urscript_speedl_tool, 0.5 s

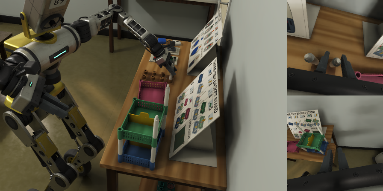R -194 513 599, 76 64 8, 10 0 -100, 15. L 200 844 1342, 64 75 -15, -23 0 -97, 32. Base. Camera 920, 3 60 80, 100 -4 0

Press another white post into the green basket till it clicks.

speedl(in_tool([0.000, 0.000, 0.000, 0.00, 0.00, 0.00]), a=5) # right
rq_move(221) # right
speedl(in_tool([0.019, 0.000, -0.022, 0.00, 0.00, 0.00]), a=5) # left
rq_move(255) # left
set_base([0.000, 0.000, 0.000])
